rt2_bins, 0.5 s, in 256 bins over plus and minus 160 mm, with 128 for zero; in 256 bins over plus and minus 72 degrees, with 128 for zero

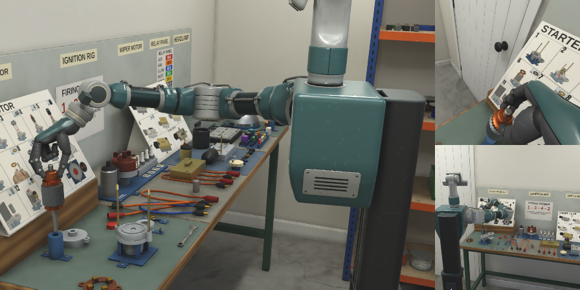R 677 -82 225, -12 32 -94, 94 35 0, 20, tips 12 29 124, 25 64 126, 5 64 125, -10 42 56, -22 42 51. Base. Camera 127 1027 656, 13 -95 -28, -99 -14 4

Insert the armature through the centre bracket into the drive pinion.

0 128 128 136 128 128 128 240 129 128 128 128 128 128 128 128 127 128 130 127 128 128 128 128 128 128
